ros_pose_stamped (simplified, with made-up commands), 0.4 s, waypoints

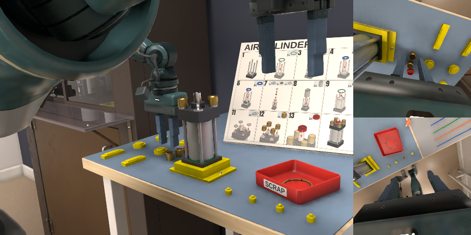R 361 -248 251, 1 0 -100, -23 -97 0, 78. L 454 146 52, 0 1 -100, -1 100 1, 32. Base. Camera -113 -530 310, 65 73 -22, 73 -68 -8
right_pose: {position: {x: 0.3614, y: -0.2476, z: 0.2508}, orientation: {x: 0.993, y: -0.118, z: 0.005, w: 0.002}}
right_gripper: {position: 0.0777}
left_pose: {position: {x: 0.4543, y: 0.1461, z: 0.0524}, orientation: {x: 0.006, y: -1.000, z: -0.003, w: 0.001}}
left_gripper: {position: 0.0322}
base: {forward: 0.0000, left: 0.0000, turn_left: 0.000}

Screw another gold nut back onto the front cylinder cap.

right_pose: {position: {x: 0.3615, y: -0.2474, z: 0.2510}, orientation: {x: 0.993, y: -0.118, z: 0.005, w: 0.002}}
left_pose: {position: {x: 0.4541, y: 0.1477, z: 0.0203}, orientation: {x: 0.005, y: -1.000, z: -0.003, w: 0.000}}
